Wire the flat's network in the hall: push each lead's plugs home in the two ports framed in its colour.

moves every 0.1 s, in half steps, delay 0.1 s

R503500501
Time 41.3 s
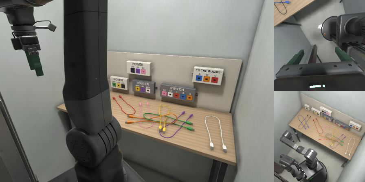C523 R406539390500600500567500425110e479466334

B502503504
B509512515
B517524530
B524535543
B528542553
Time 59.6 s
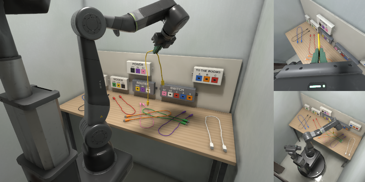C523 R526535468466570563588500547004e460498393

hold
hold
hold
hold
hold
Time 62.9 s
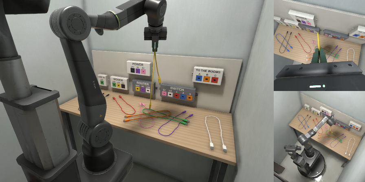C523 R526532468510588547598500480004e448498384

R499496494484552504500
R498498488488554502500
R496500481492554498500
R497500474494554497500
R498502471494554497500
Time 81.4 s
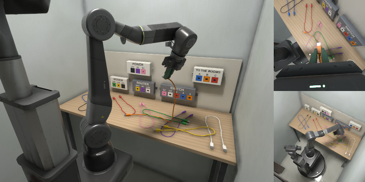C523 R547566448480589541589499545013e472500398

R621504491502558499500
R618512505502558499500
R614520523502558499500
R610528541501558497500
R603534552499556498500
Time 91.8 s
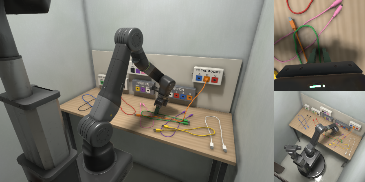C523 R531638474475596513546500589021e492514431

hold
hold
hold
hold
hold
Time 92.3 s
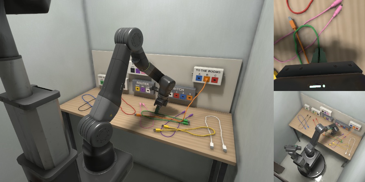C523 R531638474475596513546500589004e492514431

hold
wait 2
R497484499
R497464499
R489446501500498500500
R480434505
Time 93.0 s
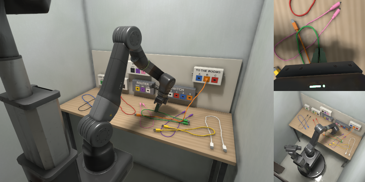C523 R530631475475596513545500589004e488511428

R463436512
R449446515500498500500
R441452517500496500500
R438452516
R435452516500498500500
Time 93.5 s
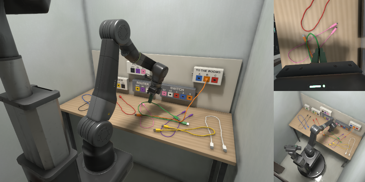C523 R517616479475596513543499590004e476505421

R436454513498496501500
R434458505
R431460500501498502500
R429462496503496501500
R431462495
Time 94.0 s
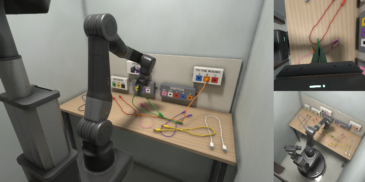C523 R498604481474596512541500591004e464500411

R431462495500498500500
R429462496498496501500
R429462496
R431464495501498502500
R430474498
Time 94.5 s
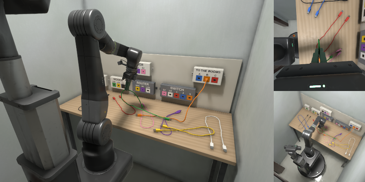C523 R479594480474596511538500592004e456498398

R430490502
R430510507500502500500
R432526510500504500500
R432534513501504502500
R432536513501506502500
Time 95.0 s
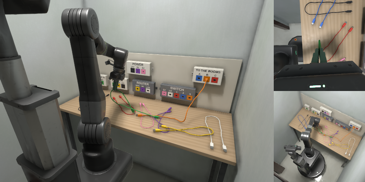C523 R459597482474596512540500591004e453498396

R432536513501506502500
R432536513501504502500
R434536514500504500500
R437540515500506500500
R444546518501506502500
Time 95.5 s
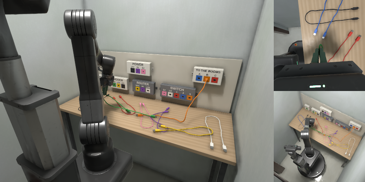C523 R440608486475596513545500589004e451499403

R450552521501504502500
R455556525501504502500
R456558524501506502500
R456558524500506500500
R458554524500504500500
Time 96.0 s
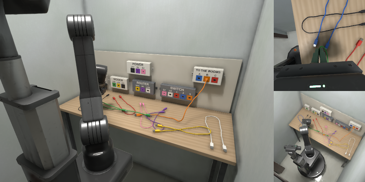C523 R427624493476596514550500587004e444502419

R469540518501504502500
R480526509
R490512503
hold
hold
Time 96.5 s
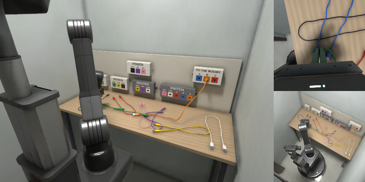C523 R422631496475596515551500586004e441505426

hold
hold
hold
R503500498
R505500497
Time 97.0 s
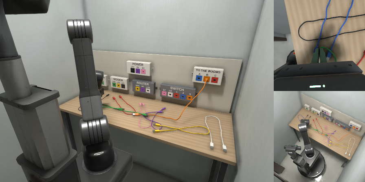C523 R422631496475596515551500586004e441505426

R503500498
hold
hold
hold
R502498499500500500520
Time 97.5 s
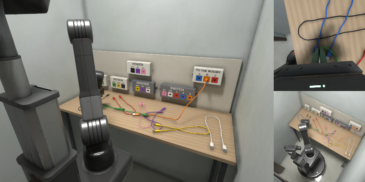C523 R422631496475596515551500586004e441505426

hold
hold
hold
hold
R503486496
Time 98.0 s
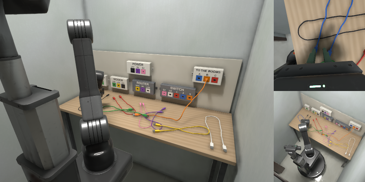C523 R423631496475596515551500586024e441505426

R506468494500500500512
R509440495
R510420494
R506424494
R503444496
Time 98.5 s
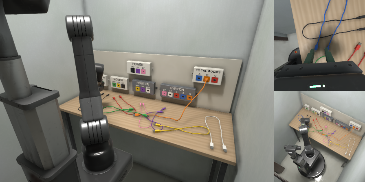C523 R424615495475596515551500586036e445501414

R502470499
hold
hold
R499500498
R501500497500502500494
R508500498500510500500
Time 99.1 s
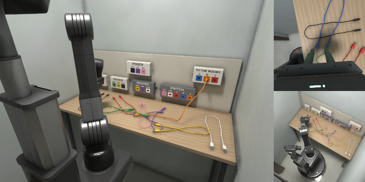C523 R424611495475596515551500586036e446500411

R518500495501520502500
R531502490504534503500
R542504488504548503500
R546504488504556503500
R548504487504558503500
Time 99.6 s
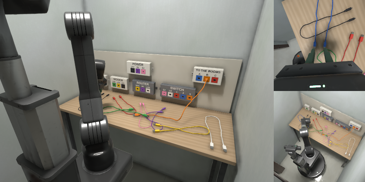C523 R432612493480595523576500566030e448499405

R548504487504556503500
R547504490505556502500
R545504491505558502500
R545504491504558500500
R545504491504558500500
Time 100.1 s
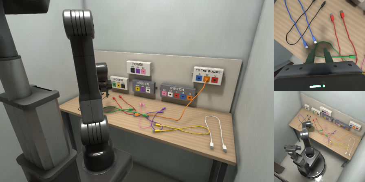C523 R445614490494593535599500516030e450498399

R545504491504558500500
R546504492504558500500
R547504494506558499500
R545504495505558497500
R545504495503558498500
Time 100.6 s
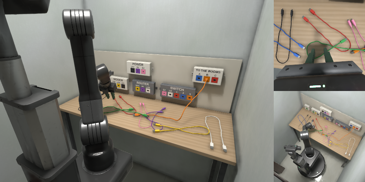C523 R457615488515592537592500462030e450498400

R547504494503558498500
R548504496505558497500
R548506496504558495500
R548504496504558495500
R547504499503558496500
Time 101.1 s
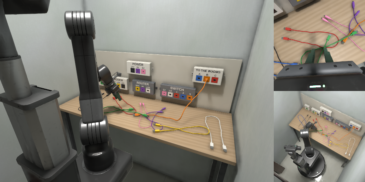C523 R470616487536590525558500419030e449499408

R549506498503556496500
R545518498503546496500
R538530499501534497500
R528534500499518498500
R516530500499506498500
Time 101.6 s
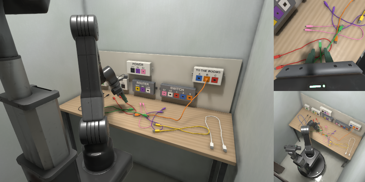C523 R482621487546589509519500402030e450503421

R506518499
hold
hold
hold
R506508499502500503500
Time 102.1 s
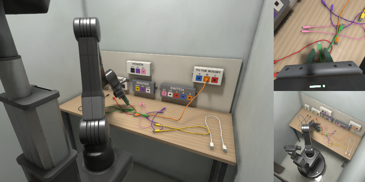C523 R484625487546588508518500402030e450503424

R512520500501498506500
R517530502499498510500
R517536502500498512500
R513536502
R506530499500500504500
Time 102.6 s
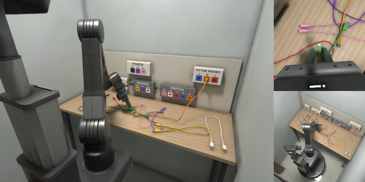C523 R488633487539591509519501402030e452506430

R502522499
R501514497500500500500
R499508498
hold
hold
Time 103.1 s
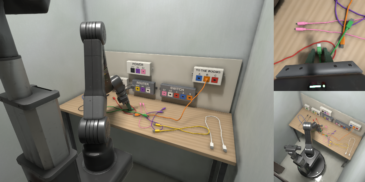C523 R488637487539592509519501402030e453507434

hold
R501498497500500500470
hold
hold
R500500500
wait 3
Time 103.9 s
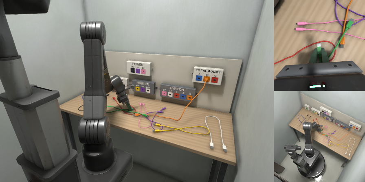C523 R488637487539592508519501402013e453507433

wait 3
R496482497
R492462498
R485434497
R475412496500496500500
R462400494500492500500
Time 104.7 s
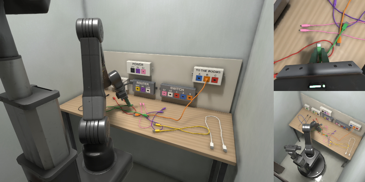C523 R484623487538592509520501402013e451502420

R450396496501488497500
R444392499501484497500
R440394499500484500500
R433402503500484500500
R424412513499484498500
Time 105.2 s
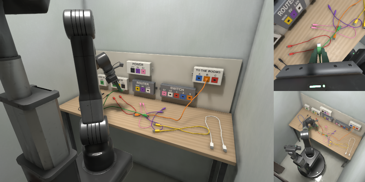C523 R468594487538591516534502406013e451498397

R412426522499484498500
R402436530500484500500
R397440533500482500500
R395442534502482499500
R397442533502484499500
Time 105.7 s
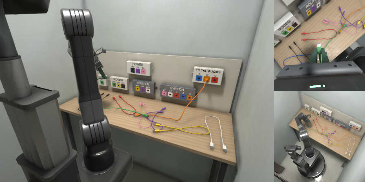C523 R440575494537590522549501413013e448498398

R397442533500484500500
R397446537500484500500
R400454542502482499500
R406474557502482499500
R412494572502482499500
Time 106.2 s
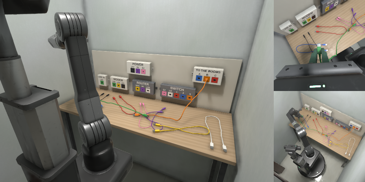C523 R412562506534590528563501422013e437501410

R417510585502484499500
R424520589502484499500
R445536586503482501500
R472552580503482501500
R504570573503482501500
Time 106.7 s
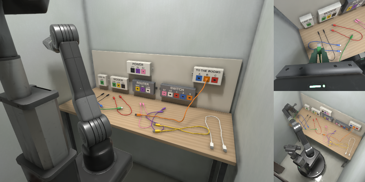C523 R394571530530589534574501433013e421511430

R529588568502484499500
R541596564502484499500
R541598564503482501500
R541596564503482501500
R541596564502484499500
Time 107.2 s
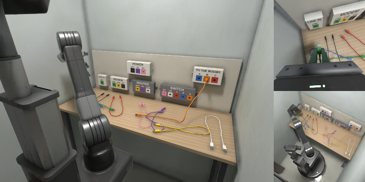C523 R403597549524589539584501446013e421518444

R541590564502486499500
R540582563500488500500
R534562557501492502500
R528542551
R521520534
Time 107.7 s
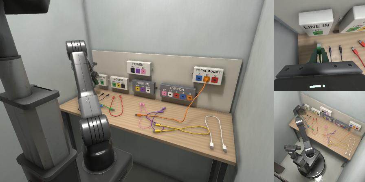C523 R413617567521589542589501454013e421530460

R513506518
hold
R502498499
hold
hold
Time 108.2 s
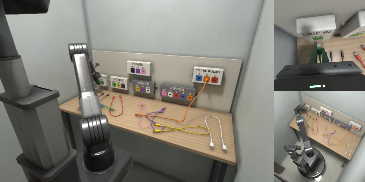C523 R414618569521588542589501454013e422532462

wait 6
R501496497
hold
hold
hold
R505496504
R507494512
R508496514
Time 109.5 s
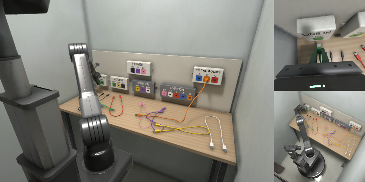C523 R415618570521588542589501454013e422533463

R506498510
R506498506
R505502504
R505502504
R506502506
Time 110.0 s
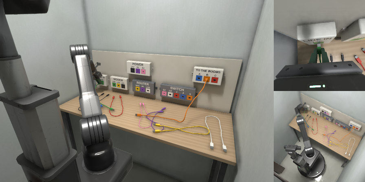C523 R416618573521589542589501454013e422534465

R506498506
R507498508
R508496509
R508498509
R507498508
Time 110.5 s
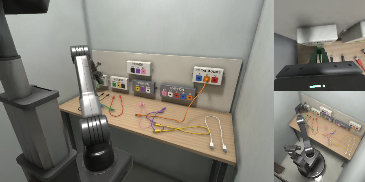C523 R417618575520589541589501454013e423536466

hold
hold
R509496516
R513496523
hold
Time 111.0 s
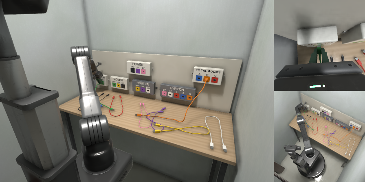C523 R417618576520589540589501454013e423537467

hold
hold
R510496517
R511496519
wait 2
R505496509
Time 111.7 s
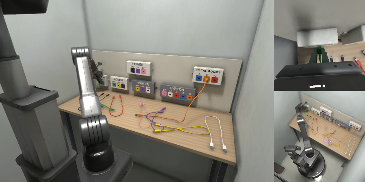C523 R417618576520590539589500454013e423538468

R499496498
R500496496
R501496497503500498500
hold
hold
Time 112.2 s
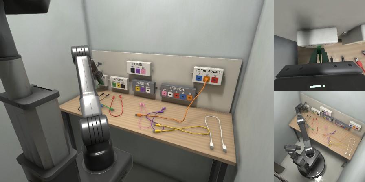C523 R417618576521589542589501454013e423536466

R510496513
R516498525
R516498528
hold
hold
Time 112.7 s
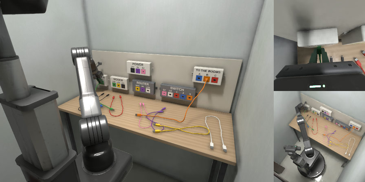C523 R417618576521590539589500454013e423538468

R505498509
R498498497
R499498494
hold
hold
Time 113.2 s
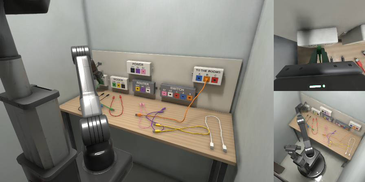C523 R417618576521588542589501454013e423536466

R503498496500500500511
hold
hold
hold
hold
hold
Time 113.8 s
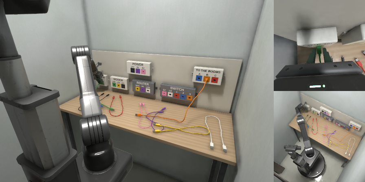C523 R417618576521589542589501455024e423536466

hold
R497484490
R492472477502502499506
R493462456501510497500
R500462438498518497500
R516474422496534493500
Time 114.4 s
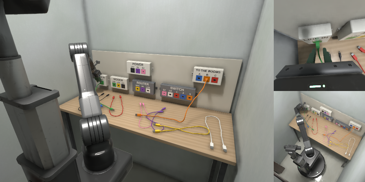C523 R416611567525588540586499448030e422529459

R533494408494550490500
R542504403493558488500
R545506401493562488500
R547506400490562490500
R547508400488562491500
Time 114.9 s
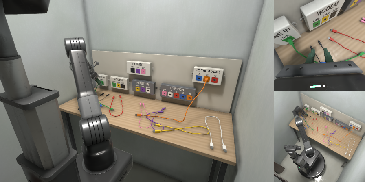C523 R427612541549586514546488412030e422524453

R548508402486562492500
R550508401487562493500
R551508403486564496500
R551508403485564497500
R551508403486562499500
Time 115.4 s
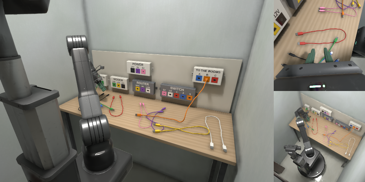C523 R440614514549583473489475404030e427521452

R550508405487560501500
R545520417488550502500
R539532435489538501500
R529536461494522501500
R517532481498508501500
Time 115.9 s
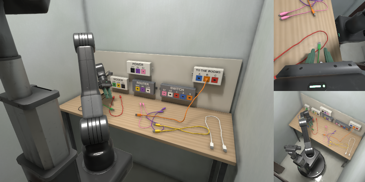C523 R451621495532579448452466419030e436519452

R507518492
hold
hold
hold
R503508494505506502493
R507520487512510505500
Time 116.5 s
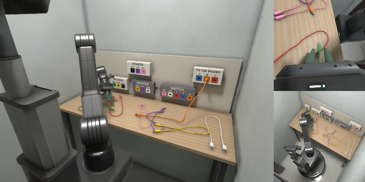C523 R452624494531579448452466419030e436519452

R510530481517514506500
R509536479520518507500
R505536484515512506500
R500532488508506502500
R498524492
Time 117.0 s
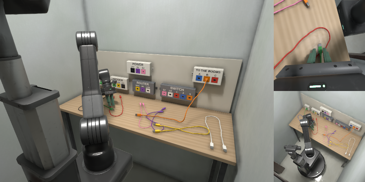C523 R454633490522587456443475422023e439517450

R499514494
R501506497
hold
hold
hold
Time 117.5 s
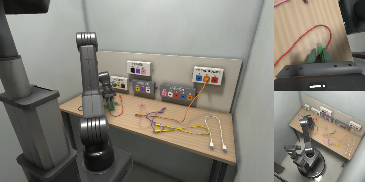C523 R453636490521588457443475422023e439518451

hold
R501498497500500500477
hold
hold
hold
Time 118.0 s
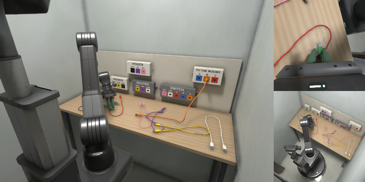C523 R453636490521588457443475422014e439518451

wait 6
R497484499
R495464503
R490440506502496499500
R483424510502488499500
R473422513503474498500
